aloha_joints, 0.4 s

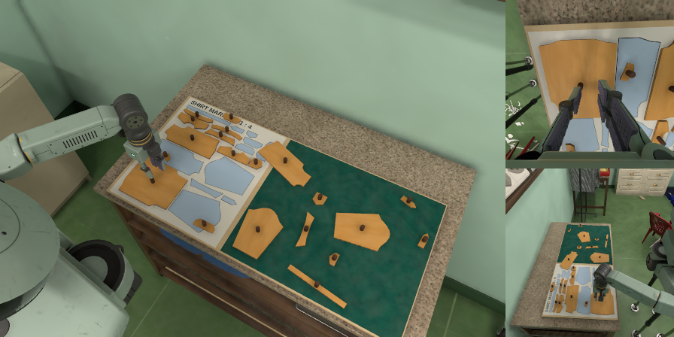R joints -98 109 81 123 69 87 -120, 551 216 67, 0 0 -100, 100 8 0, 28. Torso joints 618. Base. Camera 209 -412 1042, 44 33 -84, 59 -81 -2
[-1.718, 1.900, 1.414, 2.142, 1.211, 1.519, -2.089, 0.23, 0.618, 0.000, 0.000, 0.000]

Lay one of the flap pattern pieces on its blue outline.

[-1.547, 1.904, 1.497, 1.907, 1.229, 1.527, -2.064, 0.23, 0.618, 0.000, 0.000, 0.000]
